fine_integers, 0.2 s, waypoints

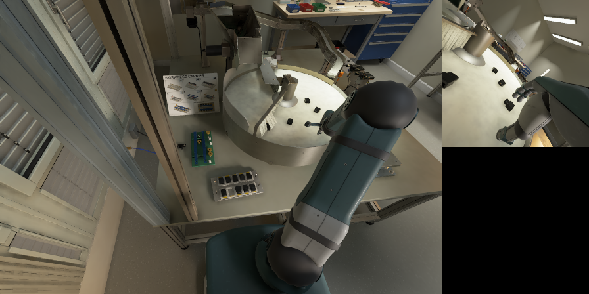R 596 -383 296, 28 -21 -94, 75 -56 35, 70, tips 15 4 125, 24 89 125, 7 89 125. Base. Camera 15 166 919, 62 -5 -79, -8 -100 0
59614,-38323,29559,25127,12596,2258,6987,1535,418,12456,2388,8893,12529,683,8917,12520,0,0,0

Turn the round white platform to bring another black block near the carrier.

58651,-33184,29044,24929,13316,2346,7014,1558,448,12474,2384,8902,12527,680,8933,12522,-2,0,-3
